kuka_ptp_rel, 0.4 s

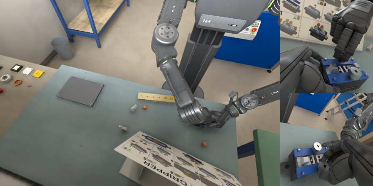R joints 78 8 -98 46 125 -79 -101, 536 -3 65, 1 0 -100, -66 75 -1, 15, tips 13 26 104, 20 54 105, 5 53 105, -8 34 49, -18 34 44. L joints 51 44 -90 97 -17 -10 148, 511 34 29, 0 -85 -53, -100 0 0, 35, tips 13 -7 104, 13 -72 105, 5 -37 52, -8 -36 47, -18 -36 43. Torso joints 782. Base. Camera 855 -162 677, -52 -17 -84, -30 95 -1

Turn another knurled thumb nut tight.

R: PTP_REL {A1 1.23, A2 14.72, A3 -2.29, A4 27.16, A5 -10.35, A6 30.55, A7 44.78}
R: GRIP(0.0)
R: SET_ring({ring_x -1.0, ring_y 0.7, ring_z -0.6})
R: SET_little({little_x -0.3, little_y 1.3, little_z -1.1})
L: PTP_REL {A1 0.01, A2 -0.04, A3 0.01, A4 -0.13, A5 0.02, A6 0.09, A7 0.02}
L: GRIP(20.1)
L: SET_thumb({thumb_x -0.5, thumb_y 4.4, thumb_z 1.5})
L: SET_index({index_x -0.4, index_y -4.6, index_z 1.4})
